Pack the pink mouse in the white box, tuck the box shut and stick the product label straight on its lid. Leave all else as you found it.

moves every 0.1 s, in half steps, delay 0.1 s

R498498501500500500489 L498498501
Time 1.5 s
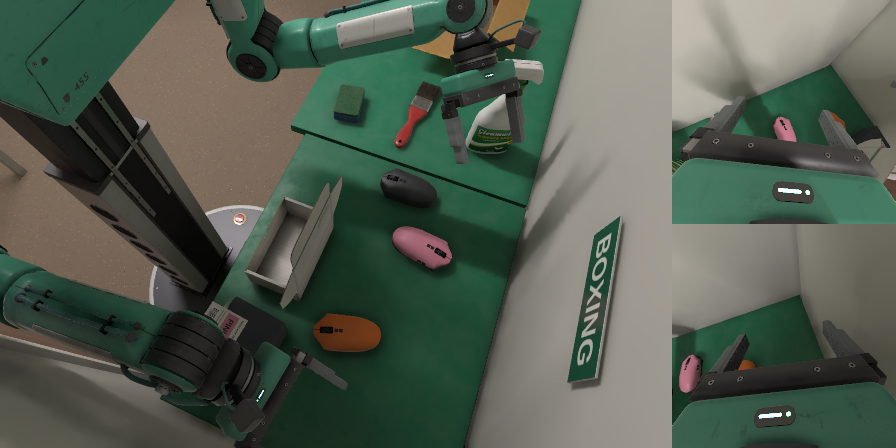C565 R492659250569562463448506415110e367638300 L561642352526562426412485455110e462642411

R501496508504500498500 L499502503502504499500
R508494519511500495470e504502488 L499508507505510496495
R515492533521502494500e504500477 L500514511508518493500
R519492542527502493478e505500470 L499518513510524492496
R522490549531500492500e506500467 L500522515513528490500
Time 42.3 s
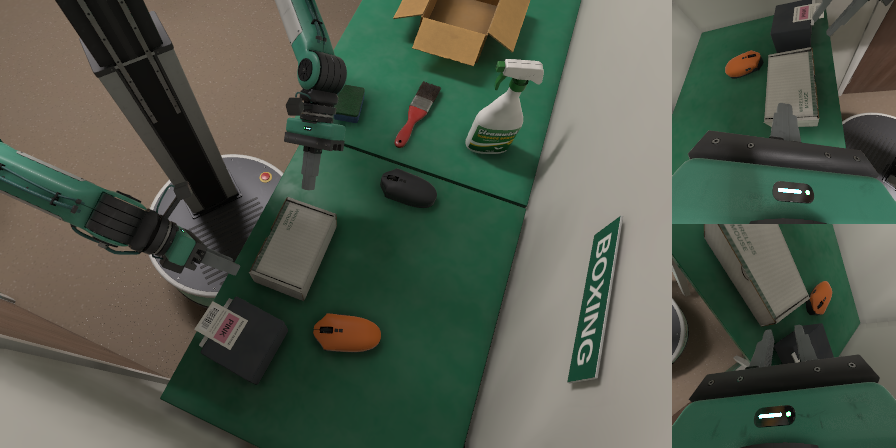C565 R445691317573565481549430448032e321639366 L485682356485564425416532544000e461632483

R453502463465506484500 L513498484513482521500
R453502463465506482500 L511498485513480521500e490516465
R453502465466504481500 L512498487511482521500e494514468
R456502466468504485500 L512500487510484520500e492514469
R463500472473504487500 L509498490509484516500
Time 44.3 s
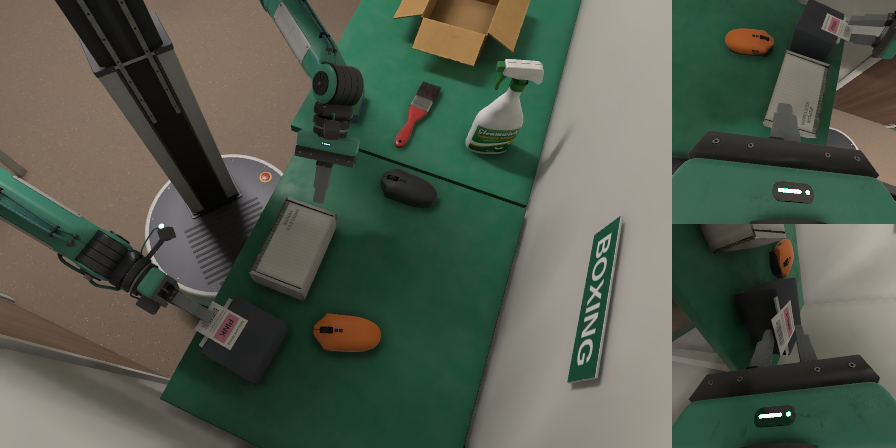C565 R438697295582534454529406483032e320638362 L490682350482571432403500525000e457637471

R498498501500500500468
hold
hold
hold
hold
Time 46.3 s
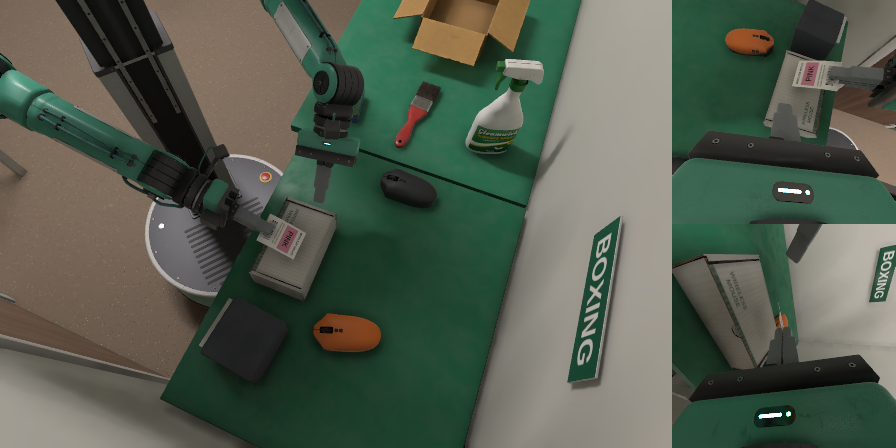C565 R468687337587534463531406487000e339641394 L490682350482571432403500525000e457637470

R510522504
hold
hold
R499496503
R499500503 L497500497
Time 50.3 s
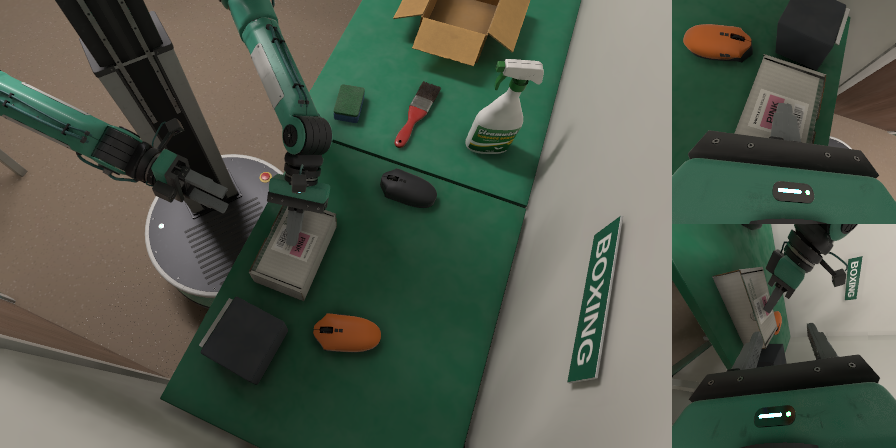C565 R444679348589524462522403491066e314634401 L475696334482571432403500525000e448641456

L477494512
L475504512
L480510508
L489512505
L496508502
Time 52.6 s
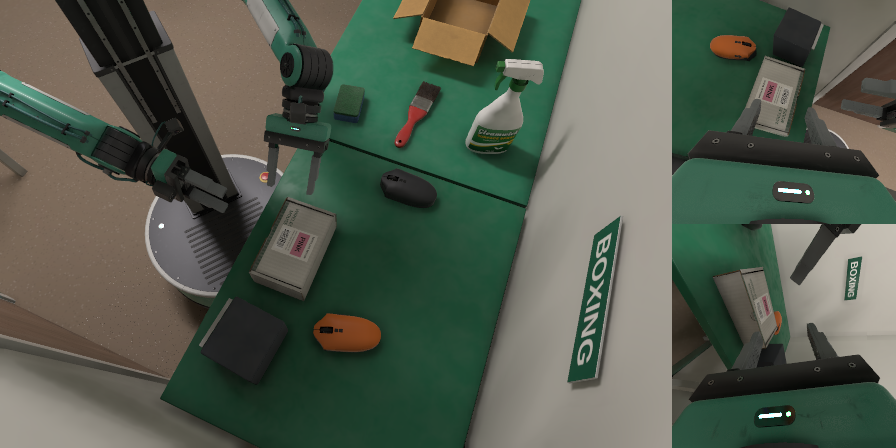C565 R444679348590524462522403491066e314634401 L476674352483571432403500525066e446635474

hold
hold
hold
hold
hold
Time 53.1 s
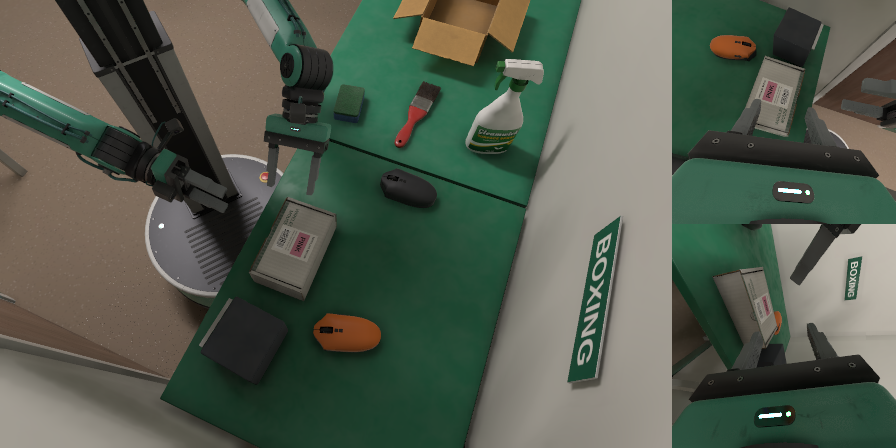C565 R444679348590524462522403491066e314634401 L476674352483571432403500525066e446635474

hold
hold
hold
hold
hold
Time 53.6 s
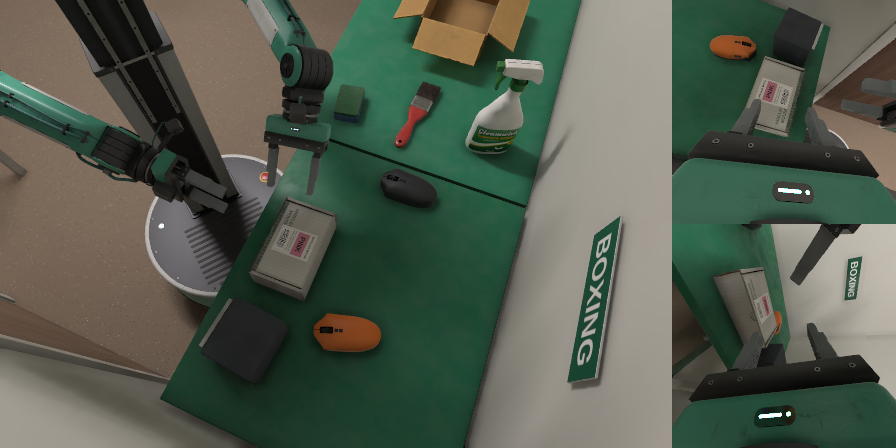C565 R444679348590524462522403491066e314634401 L476674352483571432403500525066e446635474

done
